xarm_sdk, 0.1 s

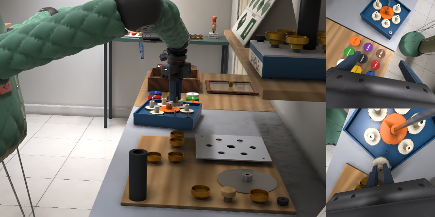R 669 233 118, 1 -1 -100, 65 76 0, 16. L 571 606 200, 12 -47 -87, -97 -25 0, 110. Base. Camera 712 -1442 547, -5 96 -27, 100 6 3
right.set_servo_cartesian([668.8, 233.1, 118.1, -179.7, 0.7, 139.7])
right.set_gripper_position(123)
left.set_servo_cartesian([571.2, 605.8, 200.2, 180.0, -29.0, -75.4])
left.set_gripper_position(850)
base.move(0.0, 0.0, 0.0)

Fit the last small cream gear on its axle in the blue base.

right.set_servo_cartesian([668.6, 265.1, 104.1, -180.1, 0.4, 135.9])
right.set_gripper_position(0)
left.set_servo_cartesian([571.1, 606.6, 199.8, 180.0, -29.0, -75.4])
